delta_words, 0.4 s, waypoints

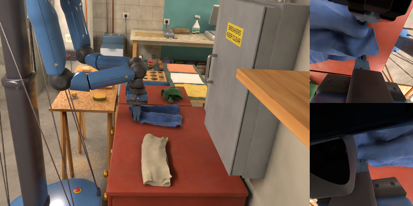R -49 586 1168, 1 100 0, 100 -1 5, 3. L -62 591 1276, 1 100 0, -100 1 -5, 3. Base. Camera 1530, 2 40 92, 100 -6 0

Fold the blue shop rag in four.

R up 22 near 8 tipright 3 close 2 L right 3 up 24 away 8 tipright 3 close 2 B500500500
